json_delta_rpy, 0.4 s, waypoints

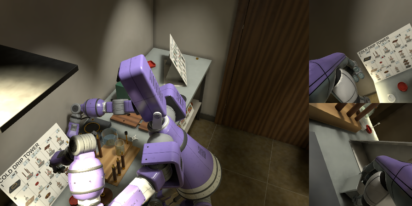R 637 -247 32, 36 6 -93, -17 99 -1, 23, tips 15 27 125, 24 66 126, 7 66 125, -10 40 64. L 418 250 440, 1 0 -100, -99 15 -1, 43, tips 15 -18 124, 24 -75 126, 6 -76 125, -10 -40 66. Base. Camera 36 869 1313, 6 -77 -64, -100 -8 1

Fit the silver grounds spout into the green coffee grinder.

{"right": {"position": {"x": -0.8, "y": 0.0, "z": 61.6}, "grip": 0.08, "thumb": {"thumb_x": 1.8, "thumb_y": 17.9, "thumb_z": -5.8}, "index": {"index_x": -1.0, "index_y": -9.0, "index_z": -3.0}, "middle": {"middle_x": -1.0, "middle_y": -10.0, "middle_z": -4.0}, "ring": {"ring_x": 0.0, "ring_y": 0.0, "ring_z": -3.0}}, "left": {"thumb": {"thumb_x": 0.1, "thumb_y": -0.9, "thumb_z": 0.0}, "index": {"index_x": 0.0, "index_y": 0.6, "index_z": 0.0}, "ring": {"ring_x": 0.0, "ring_y": 0.0, "ring_z": 0.1}}, "base": {"forward": 0.0, "left": 0.1, "turn_left": 0.0}}
